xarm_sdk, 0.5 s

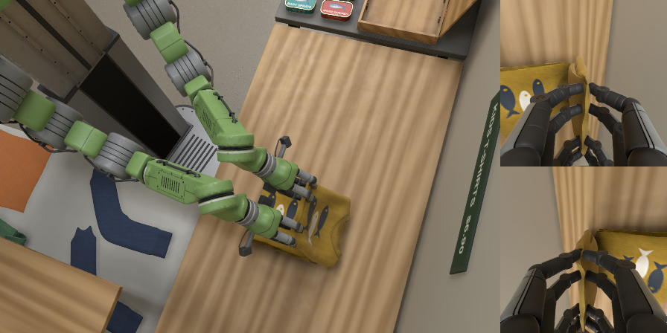R 718 -91 1003, 58 14 -80, -78 -19 -60, 0, tips 18 -10 144, 18 6 142, -18 8 143, -18 -9 144. L 690 21 1005, 58 14 -80, 78 19 60, 3, tips 18 12 145, 18 -7 142, -18 -8 143, -18 12 145. Base. Camera 865 -171 2052, -30 15 -94, 81 56 -17
right.set_servo_cartesian([717.9, -90.7, 1003.4, -143.2, 0.0, -76.4])
right.set_gripper_position(0)
right.move_thumb(18.4, -10.0, 144.2)
right.move_index(18.4, 5.6, 142.4)
right.move_middle(-18.4, 7.7, 143.2)
right.move_ring(-18.4, -9.4, 143.9)
left.set_servo_cartesian([690.3, 21.0, 1005.3, 143.1, 0.1, 103.4])
left.set_gripper_position(20)
left.move_thumb(18.4, 11.9, 144.7)
left.move_index(18.4, -7.1, 142.1)
left.move_middle(-18.4, -7.7, 142.8)
left.move_ring(-18.4, 12.3, 144.8)
base.move(0.0, 0.0, 0.0)

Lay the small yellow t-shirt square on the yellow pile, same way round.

right.set_servo_cartesian([691.3, -99.1, 984.8, -142.2, -0.1, -76.4])
right.move_thumb(18.4, 15.2, 129.1)
right.move_index(18.4, -25.9, 121.3)
right.move_middle(-18.4, -25.8, 120.4)
right.move_ring(-18.4, 25.4, 120.7)
left.set_servo_cartesian([663.9, 13.0, 986.1, 142.1, 0.1, 103.3])
left.set_gripper_position(0)
left.move_thumb(18.0, -13.7, 129.9)
left.move_index(18.4, 24.8, 121.4)
left.move_middle(-18.4, 24.0, 121.9)
left.move_ring(-18.4, -24.5, 120.8)
base.move(0.0, -0.1, 0.0)
